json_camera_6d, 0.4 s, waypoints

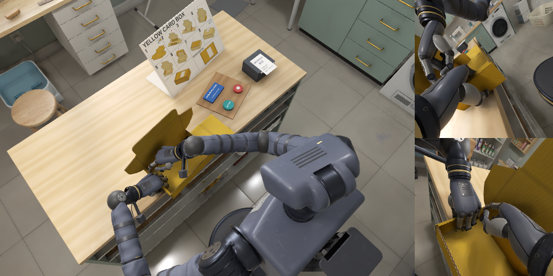R -170 126 1138, -9 53 84, -98 -17 0, 0, tips 32 78 94, 29 110 121, 5 40 64, -10 37 59, -22 37 54. L -189 212 1173, 22 26 94, -73 68 -2, 2, tips 16 -43 122, 23 -61 125, 5 -60 124, -12 -59 121, -28 -60 110. Base. Camera 2025, -1 -44 -90
{"right": {"position": [-0.170, 0.126, 1.138], "rotation": [-0.147, 0.832, -0.535, -0.985, -0.173, 0.002], "gripper": 0.000, "thumb": [0.032, 0.078, 0.094], "index": [0.029, 0.110, 0.121], "middle": [0.005, 0.040, 0.064], "ring": [-0.010, 0.037, 0.059], "little": [-0.022, 0.037, 0.054]}, "left": {"position": [-0.189, 0.212, 1.173], "rotation": [0.647, 0.684, -0.338, -0.731, 0.682, -0.020], "gripper": 0.002, "thumb": [0.016, -0.043, 0.122], "index": [0.023, -0.061, 0.125], "middle": [0.005, -0.060, 0.124], "ring": [-0.012, -0.059, 0.121], "little": [-0.028, -0.060, 0.110]}, "base": [0.000, 0.000, 0.000]}

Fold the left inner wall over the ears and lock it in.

{"right": {"position": [-0.168, 0.124, 1.139], "rotation": [-0.062, 0.878, -0.475, -0.992, -0.108, -0.070], "gripper": 0.000, "thumb": [0.032, 0.079, 0.093], "index": [0.029, 0.110, 0.121], "middle": [0.005, 0.040, 0.064], "ring": [-0.010, 0.038, 0.059], "little": [-0.022, 0.036, 0.055]}, "left": {"position": [-0.186, 0.220, 1.174], "rotation": [0.592, 0.713, -0.376, -0.782, 0.621, -0.053], "gripper": 0.000, "thumb": [0.016, -0.071, 0.106], "index": [0.020, -0.036, 0.113], "middle": [0.005, -0.050, 0.120], "ring": [-0.012, -0.056, 0.120], "little": [-0.027, -0.059, 0.109]}, "base": [0.000, 0.000, 0.000]}
